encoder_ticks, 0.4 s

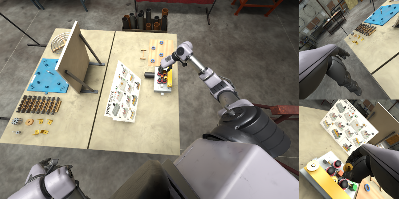R joints 8 46 96 76 -80 -54, 463 -425 166, 0 0 -100, 52 85 0, 23, tips 14 29 124, 22 66 125, 5 66 125, -12 43 55, -28 40 51. L joints -3 29 140 3 -109 49, 380 393 288, 0 0 -100, -78 -63 0, 96, tips 15 12 123, 26 -105 124, 5 -106 125, -16 -106 122, -40 -102 103. Torso joints 637. Base. Camera 199 -35 842, 24 -21 -95, -66 -75 0
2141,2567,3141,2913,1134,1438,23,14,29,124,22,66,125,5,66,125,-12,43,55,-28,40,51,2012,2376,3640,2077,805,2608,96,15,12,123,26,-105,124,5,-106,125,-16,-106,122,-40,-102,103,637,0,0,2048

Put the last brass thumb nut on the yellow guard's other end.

2139,2567,3143,2914,1135,1439,8,19,61,110,21,48,119,5,50,118,-12,43,55,-27,40,51,2010,2379,3641,2080,806,2611,96,15,12,123,26,-105,124,5,-106,125,-16,-106,122,-40,-102,103,637,24,-24,2048
